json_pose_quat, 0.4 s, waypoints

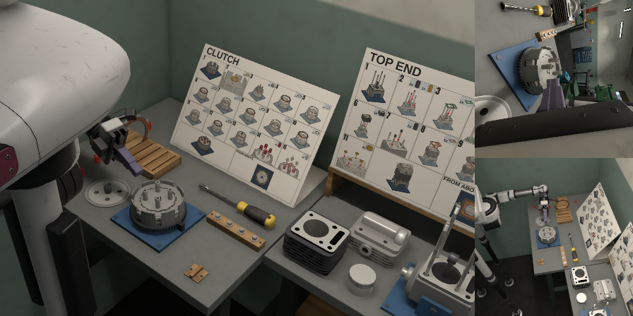R 565 64 907, -25 -89 -37, -10 -36 93, 0. Base. Camera -182 -522 1643, 74 33 -59, 45 -89 6
{"arm": {"position": [0.565, 0.064, 0.907], "rotation": [0.554, 0.821, -0.114, -0.077], "gripper": 0.000}, "base": [0.000, 0.000, 0.000]}

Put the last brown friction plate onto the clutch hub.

{"arm": {"position": [0.572, 0.048, 0.914], "rotation": [0.317, 0.920, -0.219, -0.076]}}
